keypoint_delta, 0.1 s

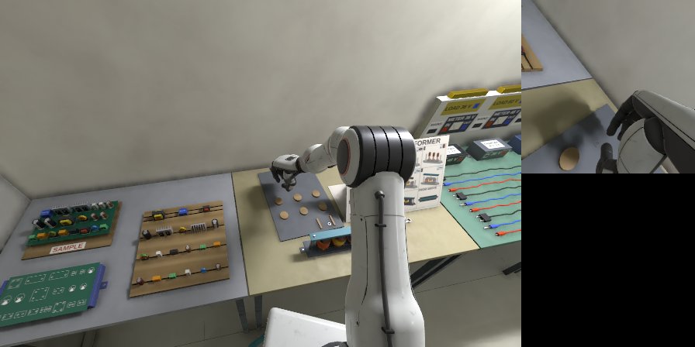R 93 803 685, -2 100 2, -58 -3 81, 5, tips 24 47 155, 25 86 156, 9 62 104, -14 57 93, -30 55 84. Base. Camera 859, 0 73 68, 100 0 0

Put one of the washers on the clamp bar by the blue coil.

R491509507502500498497500505t500499500i499501500m500500501r500500500l500500501 B500500500
